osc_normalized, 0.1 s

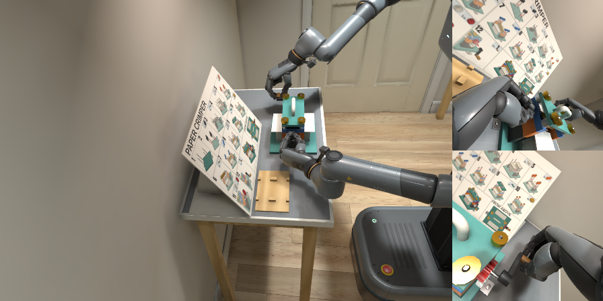R 565 -248 893, 4 8 -100, 100 3 4, 11, tips 16 35 123, 25 62 123, 6 61 124, -14 43 56. L 525 -20 887, -6 -100 0, -98 6 18, 0, tips 15 -41 123, 24 -52 125, 6 -50 124, -13 -41 61. Base. Camera 566 772 1609, 17 -70 -69, -99 -10 -14

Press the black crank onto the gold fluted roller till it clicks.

[0.004, -0.006, 0.001, 0.000, 0.000, 0.000, 1.00, 0.000, 0.000, 0.000, 0.000, 0.000, 0.000, 0.000, 0.000, 0.000, 0.000, 0.000, 0.000, 0.000, 0.000, 0.000, 0.000, 0.000, 0.000, 1.00, 0.000, 0.000, 0.000, 0.000, 0.000, 0.000, 0.000, 0.000, 0.000, 0.000, 0.000, 0.000, 0.000, 0.000, 0.000]
